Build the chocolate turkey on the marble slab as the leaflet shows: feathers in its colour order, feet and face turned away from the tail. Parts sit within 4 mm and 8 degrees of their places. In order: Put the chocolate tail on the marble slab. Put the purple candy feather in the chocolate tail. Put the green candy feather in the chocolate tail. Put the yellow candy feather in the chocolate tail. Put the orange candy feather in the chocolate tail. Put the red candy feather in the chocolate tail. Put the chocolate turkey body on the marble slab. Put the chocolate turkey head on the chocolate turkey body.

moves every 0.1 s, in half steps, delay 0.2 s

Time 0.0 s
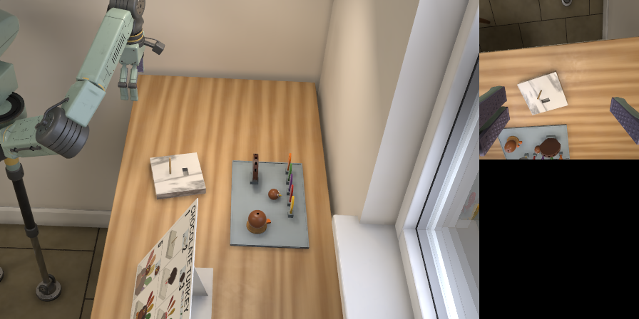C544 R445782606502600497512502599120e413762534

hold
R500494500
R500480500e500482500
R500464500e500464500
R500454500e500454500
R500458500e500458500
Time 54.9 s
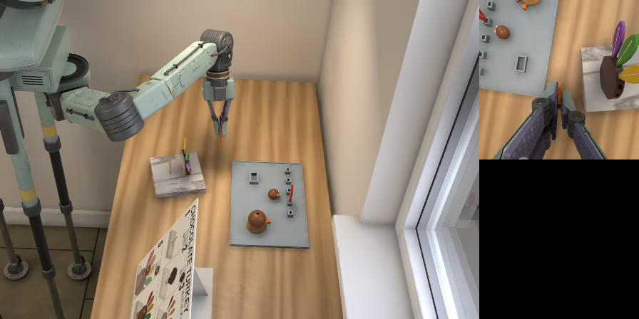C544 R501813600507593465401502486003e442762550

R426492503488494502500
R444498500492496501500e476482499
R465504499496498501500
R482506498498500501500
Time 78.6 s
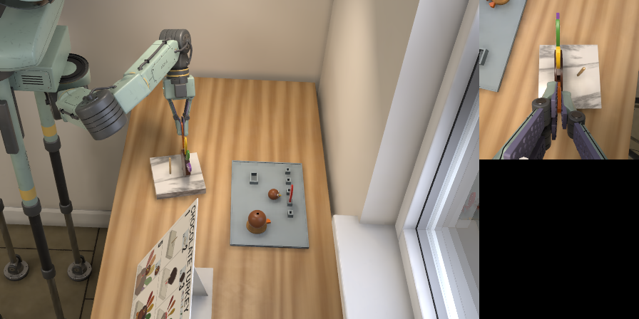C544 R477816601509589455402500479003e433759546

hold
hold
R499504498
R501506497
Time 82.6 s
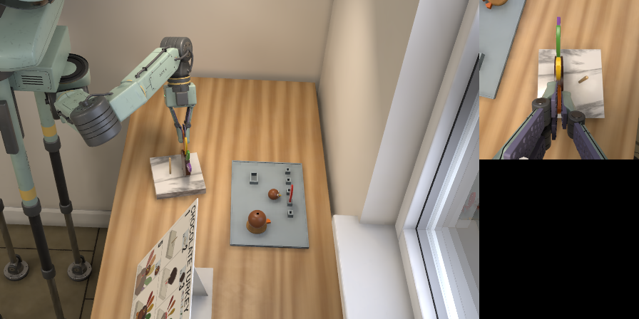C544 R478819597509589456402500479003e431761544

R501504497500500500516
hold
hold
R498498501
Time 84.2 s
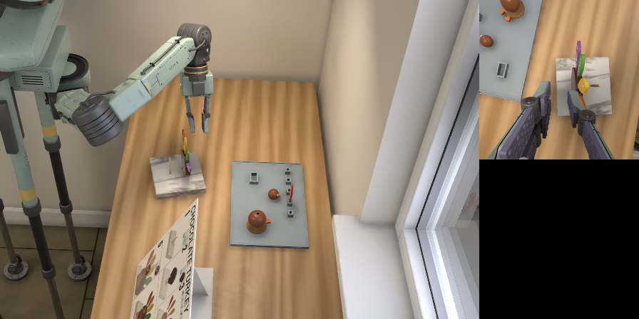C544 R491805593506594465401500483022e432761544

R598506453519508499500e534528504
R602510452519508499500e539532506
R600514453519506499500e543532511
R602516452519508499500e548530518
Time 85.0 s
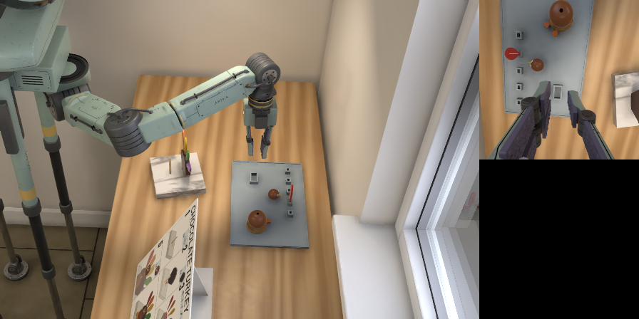C544 R532809574501600493400500495022e448773548

R581532464514506499500e561522552
R566536472510506498500
R550536479507504497500
R528530489
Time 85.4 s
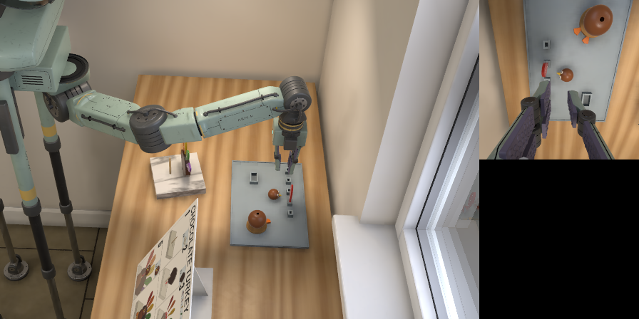C544 R549814565500600506400500500022e461779558

R513520495
R504510500
R503504501500500500500
hold
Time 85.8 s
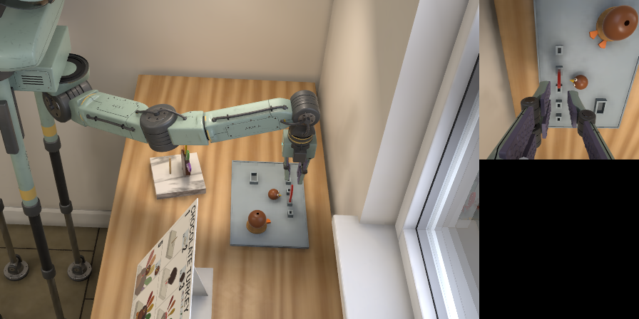C544 R554819563500600509400500501022e467782563

R500500500
R500502500
R500512500
R501524502
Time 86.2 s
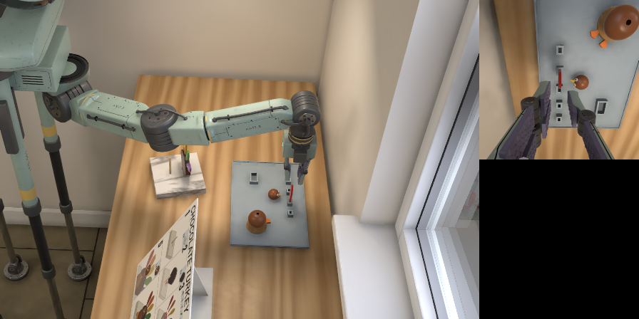C544 R554820563500600509400500501022e467782564

R499536503
R499542503501500502500
R499544503
R501540502
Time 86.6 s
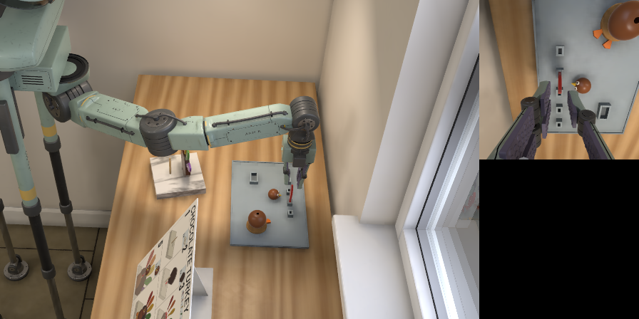C544 R554825564500600509400500501022e466785562

R501528502
R501516502
hold
hold
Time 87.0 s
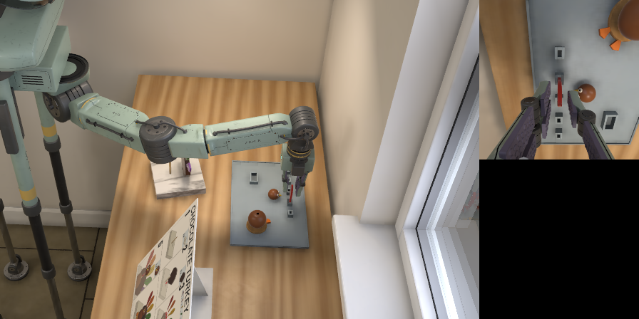C544 R554832564499600509400499501022e466789560

hold
R500500500500498500478
hold
hold
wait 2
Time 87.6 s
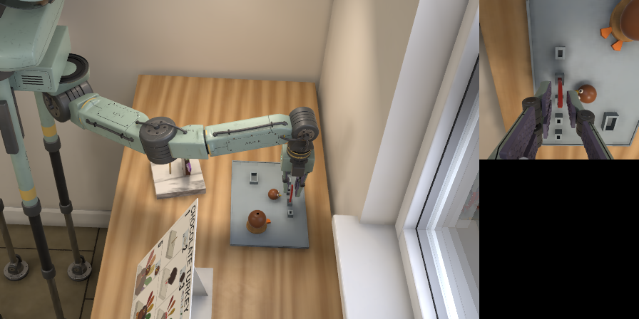C544 R554833564499600509400499500017e466790560

hold
hold
hold
R500494500
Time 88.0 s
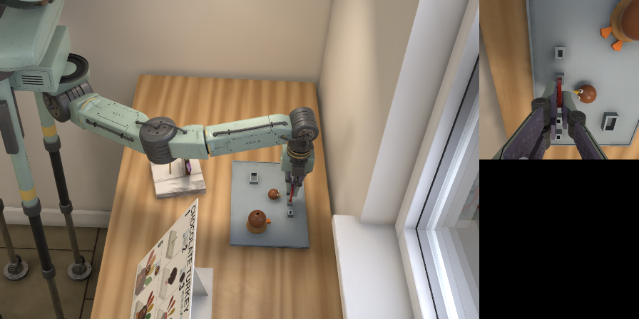C544 R554833564499600509400499500004e466790560

R500484500
R494468502e499476503
R484446504496500500500
R469436508489500500500
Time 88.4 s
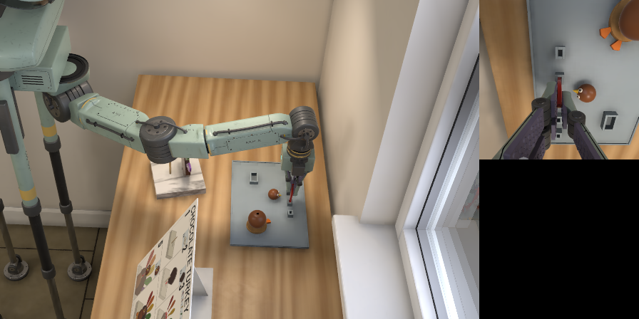C544 R554832564499600509400499500003e466789560

R444442517478500500500
R424460521470500501500e441460454
R411474524467500502500e436456456
R407482525467498502500
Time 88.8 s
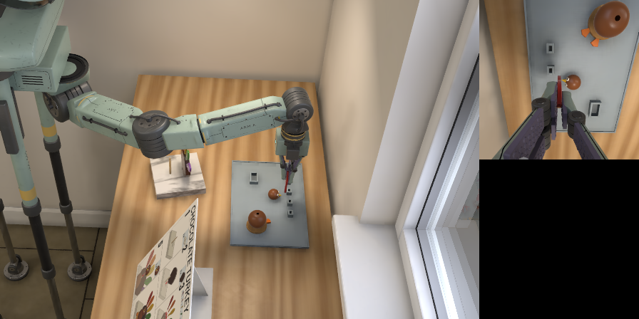C544 R550821566500600504400500500003e461782556

R406490528467498502500
R406494528466500500500
R411498526467500502500e461464489
R421502524470500501500e471464498
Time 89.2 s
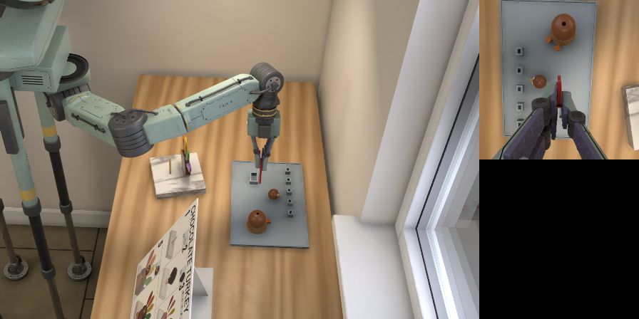C544 R529816572501597476400501498003e448774548

R434508519475500501500
R453510512482500503500
R473512508490500502500
R487510505
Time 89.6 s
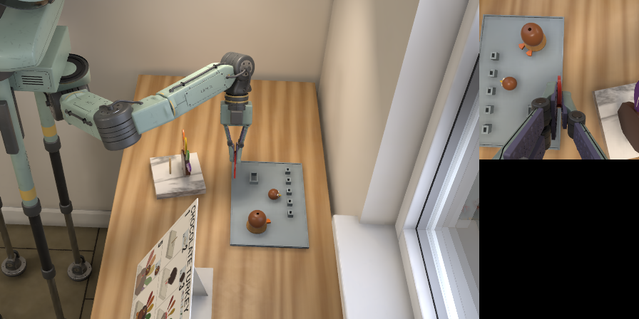C544 R513816576502590456400501498003e442767547

R494506502498500501500
R498502501
hold
hold
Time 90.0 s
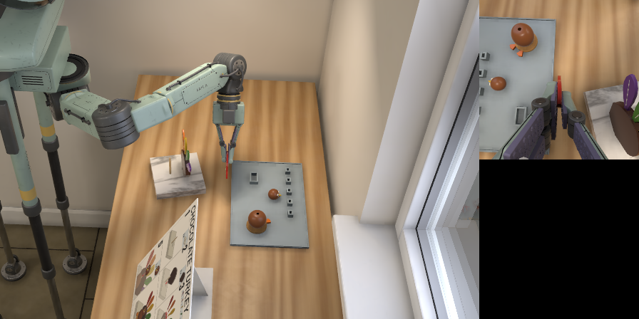C544 R509818578501587451400500498003e441766547

B497500503
B489500515
B476501533
B465501549
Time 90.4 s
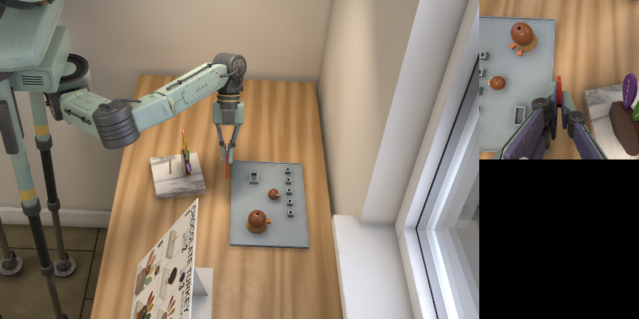C544 R509818578501587451400500497003e441766547

B461501553
B465501549
B475501534
B490500515
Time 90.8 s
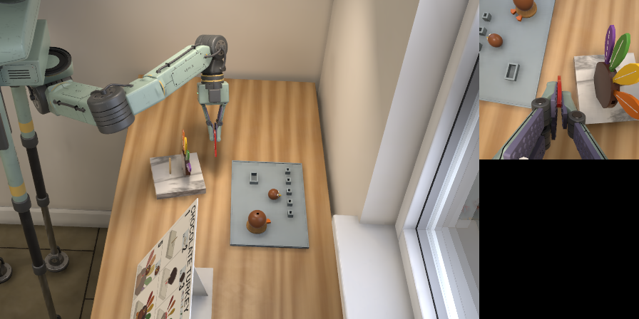C544 R498818602508587451401500484003e437766560

hold
hold
hold
hold
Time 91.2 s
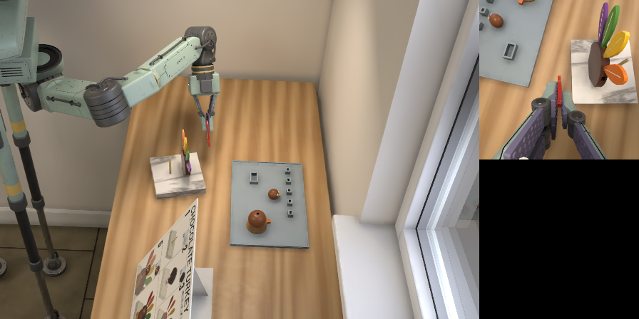C544 R494818609510587452402500480003e433766566

hold
hold
R496490501
R488482502496500499500
R467480508487500498500
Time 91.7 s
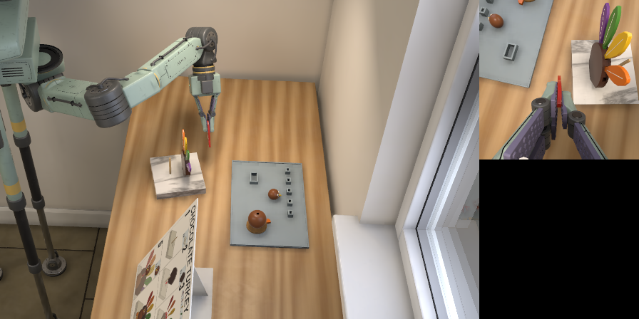C544 R495818609510587452402500480003e434766566

R446486514481500495500
R432496519475498495500
R432508517475500497500e500470520
R439516512479500498500e500474520
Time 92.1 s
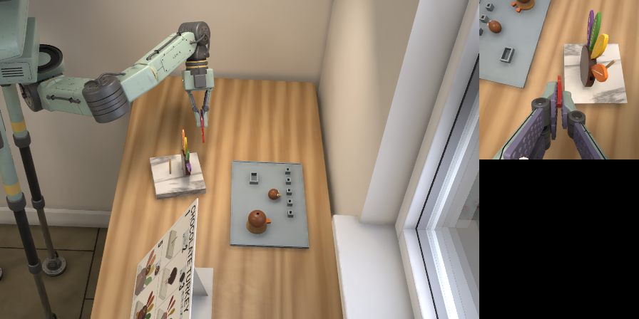C544 R488815610512583446402500479003e433763567

R456516502484500499500e499480514
R475516495490500500500
R488512492
hold
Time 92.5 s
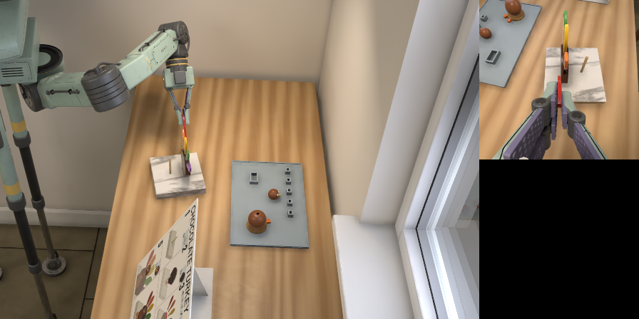C544 R476817613515573434402500478003e432758571

R500502498500500500500
hold
hold
hold
hold
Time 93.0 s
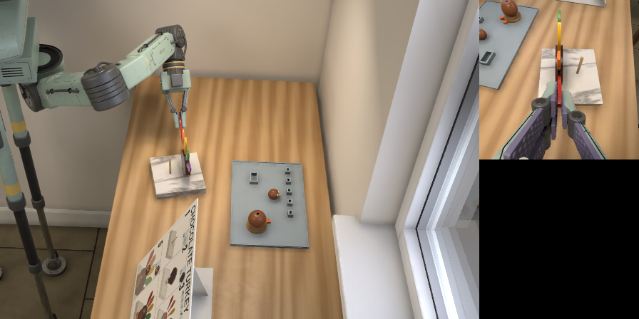C544 R475819612515572432402499478003e432758571

hold
R502500502
hold
R500500500
hold
R500500498
R501504494498502500500
R502508489
R504510487498502500500
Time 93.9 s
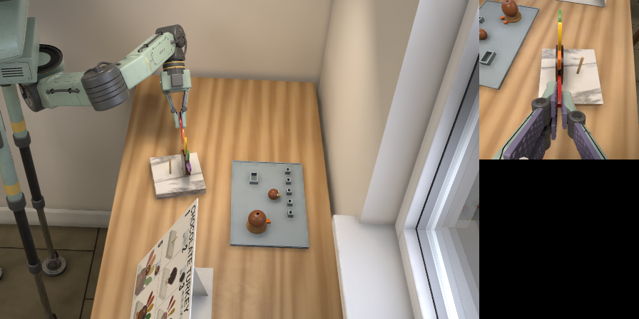C544 R475819612515572432402499478003e432758571

R504512487
R504510487
R502508489
hold
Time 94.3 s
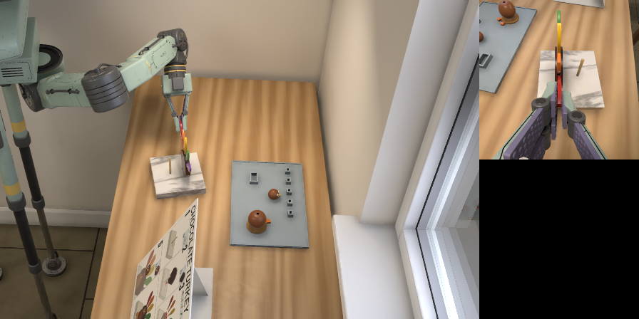C544 R475821609513571431402499480003e432759570

hold
hold
R501506494498500498500
R502512489
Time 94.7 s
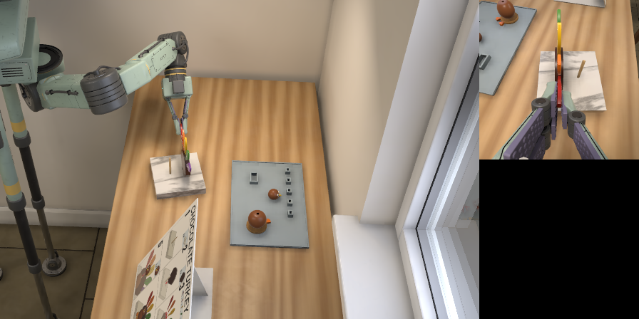C544 R476822608513571431402499480003e432759569

R504514487498500498500
R502512489498500498500
R501508494
hold
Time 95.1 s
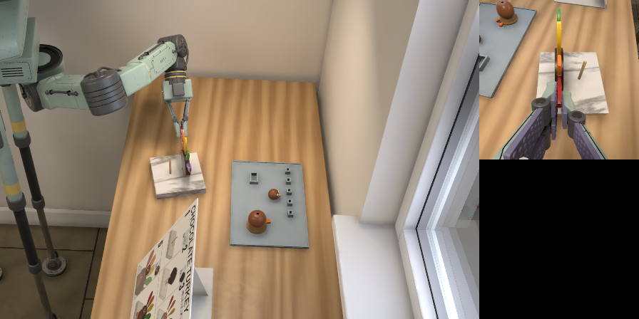C544 R476824606514570430402499480003e432760569

hold
R500500500
hold
hold
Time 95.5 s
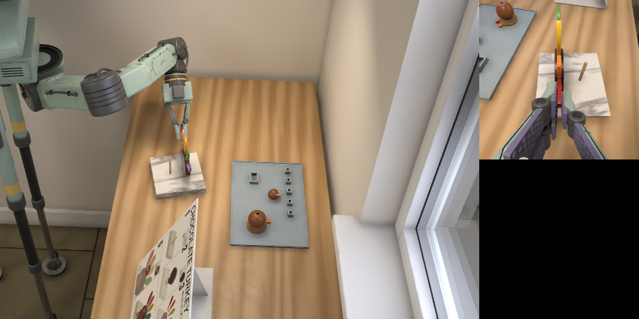C544 R476825605514569429402500480003e432760568

R500500500500500500540
R500500500500500500540
R500500500500500500540
R500500500500500500540
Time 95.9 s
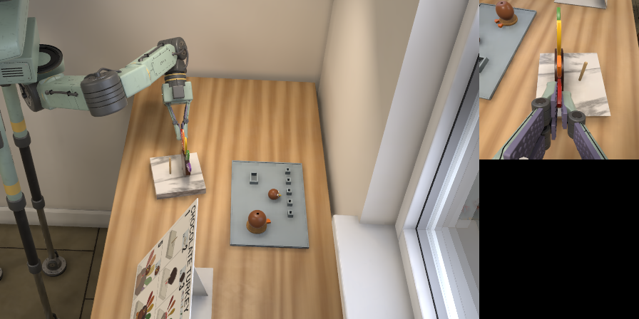C544 R476825605514569429402500480003e432760568

R500500500500500500540
R500500500500500500540
R500500500500500500537
hold
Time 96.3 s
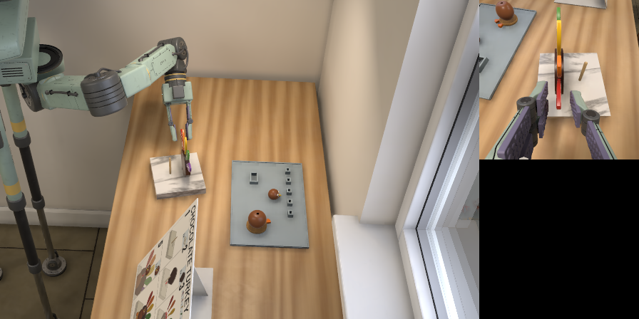C544 R476825605514569429402500480033e432760568

hold
hold
hold
hold
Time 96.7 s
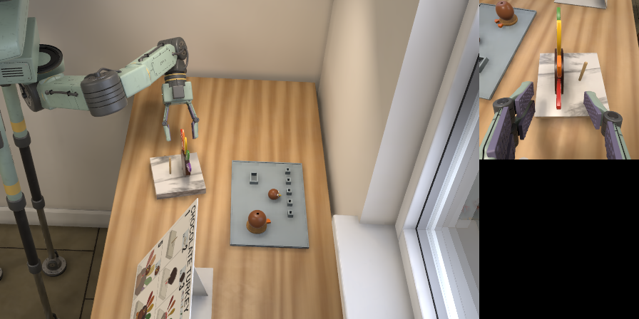C544 R476825605514569429402500480064e432760568

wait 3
R500496502507500503500
R499492504517500505500
R499488506528500507500
R498486511536500507500e466516462
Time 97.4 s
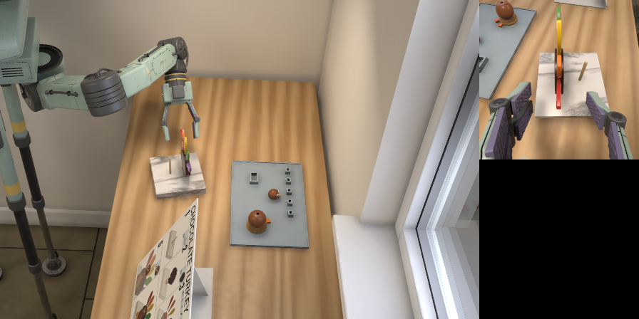C544 R476824606514570430402499480070e431761568

R498484513538502507500e466520462
R502478512540504507500e469524463
R512464510538506507500
R526448507536512505500
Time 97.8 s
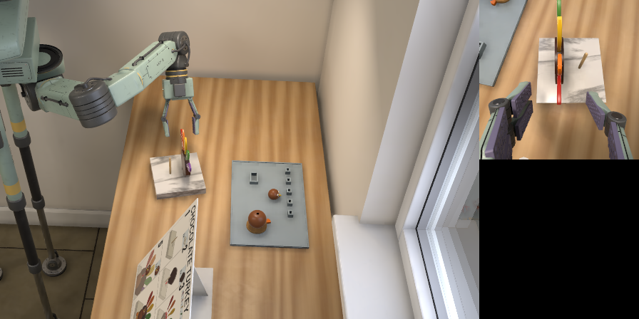C544 R476821608510585448402499480070e425764561

R545432500524520499500
R561424486507526497500
R575432465495530495500
R581456444490532492500e522472532
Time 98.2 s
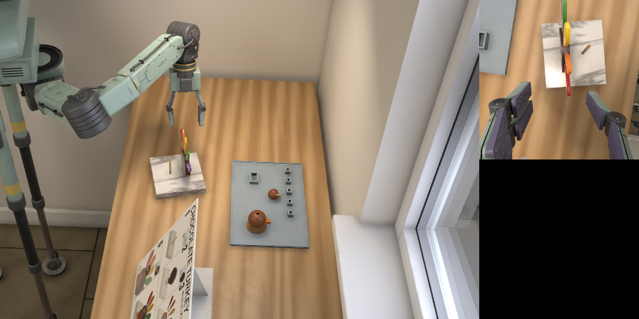C544 R481811609504595470401500488070e423767557

R583480421488532492500e519484525
R581496411488528492500e520496519
R576510408488526492500e523508514
R572516407488526492500e525512512
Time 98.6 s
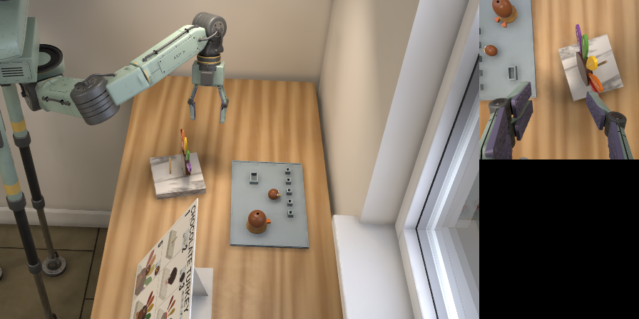C544 R497801598500594466401504511070e427762564

R570522405488524492500e527516513
R569526403489522494500e530520517
R566530406491522494500e534526518
R564534407491522494500e539530523
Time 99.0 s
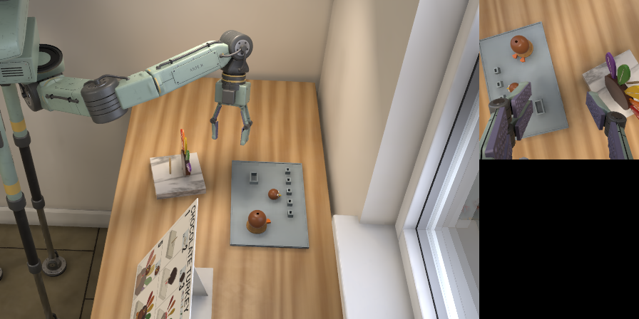C544 R512804579497592460405510528070e433764567

R561538411491520494500e539534525
R555544416491518494500e542538527
R545546428491514494500
R532548443493510495500
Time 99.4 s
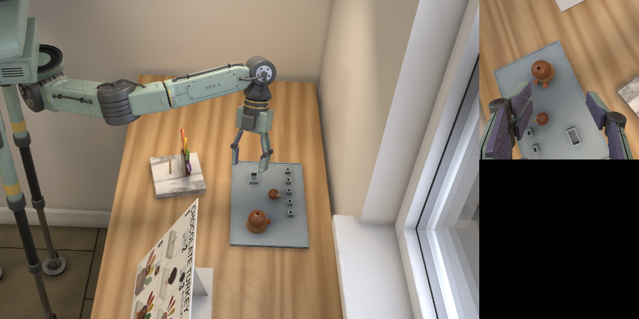C544 R525810560493590457411514543070e441770572

R519542462495506497500
R508532476
R502518491
hold
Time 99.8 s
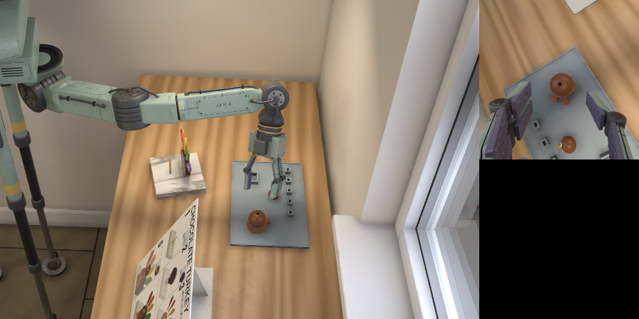C544 R532819548492589454415518550070e447778576

R500502500498500500500
hold
hold
R500504498500496500500
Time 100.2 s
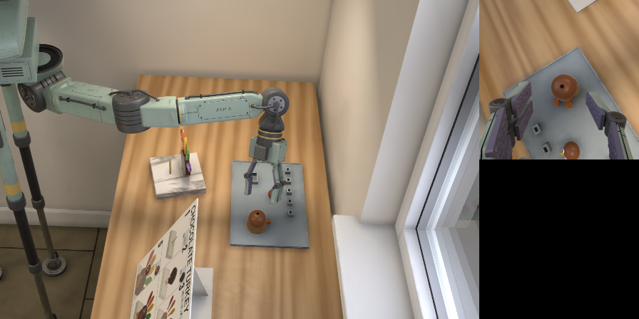C544 R532822547492588453415519550070e447779575

R497512496500490500500
R493526493500484500500
R490538490500480500500
R491544487500484500500e473508466
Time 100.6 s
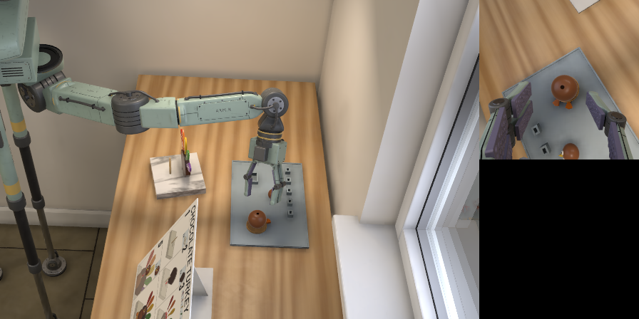C544 R532822547493588453414519548070e446779573

R497546486500490500500
R500544488
R500542488
R500534490
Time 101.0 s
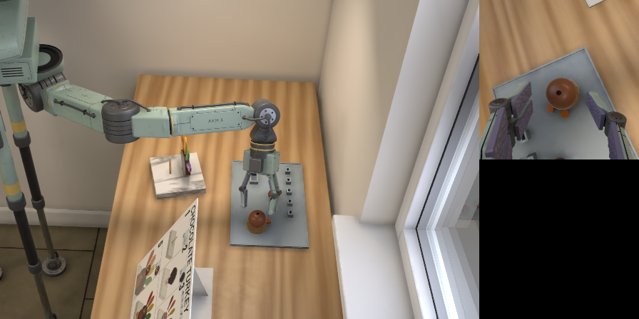C544 R530831544499588452409519537070e441781567

R499524492
R499512496
hold
hold
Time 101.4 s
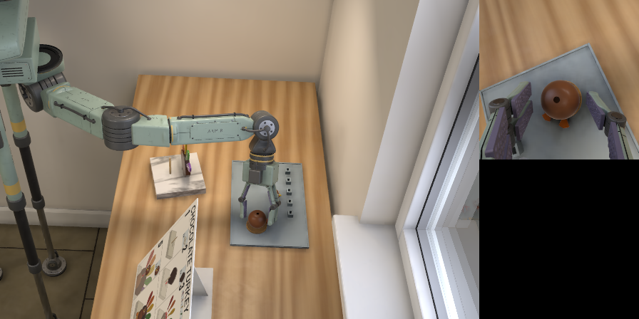C544 R530839542499588452409519537070e441785565

R500500500500500500474
hold
hold
hold
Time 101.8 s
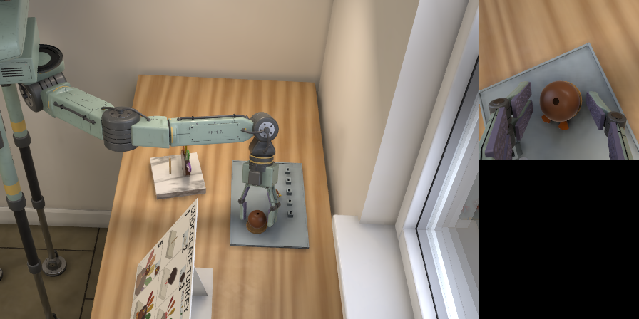C544 R530839542499588452409519537069e441785565

hold
hold
hold
R500490502500500500496
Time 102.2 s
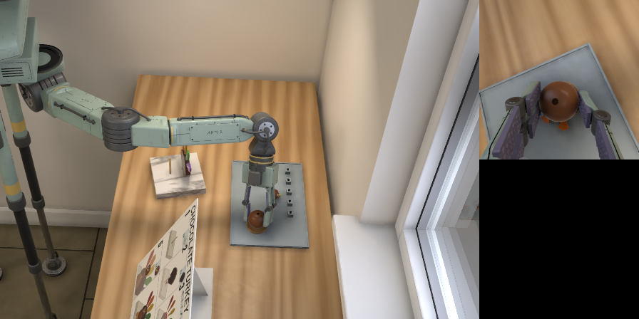C544 R530839542499588452409519537046e441785565

R500476502
R493452505500490500500e482468493
R482432512500478500500e464452480
R472424515500470500500
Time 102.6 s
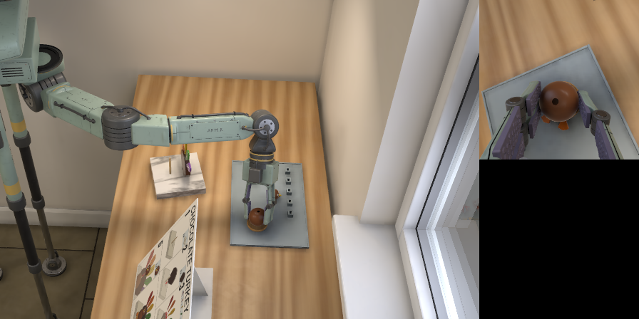C544 R530836542499588452409519536046e441785565

R469432520502466500500
R470444522502462500500
R470450522500462502500
R468454522500462502500
